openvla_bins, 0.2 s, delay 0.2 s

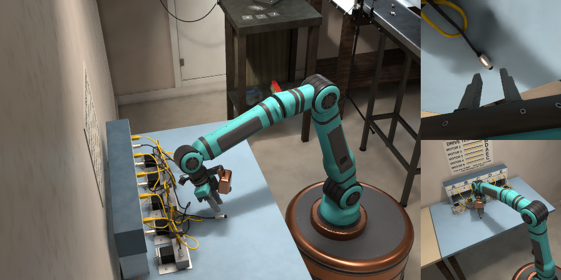R 27 236 1745, 46 76 45, 19 -58 79, 31. Base. Camera 1283, -4 -81 -59

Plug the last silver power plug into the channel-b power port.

125 131 129 128 128 128 73 128 128 128
